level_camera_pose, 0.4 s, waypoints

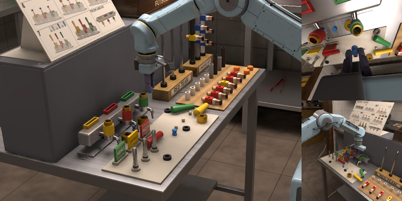R -30 601 1532, 1 100 0, 45 -1 89, 15. Base. Camera 741, -2 39 92, 100 4 0
R492650633501600500545499589015 B500500500

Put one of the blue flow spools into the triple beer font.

R486652639500600500545500590009
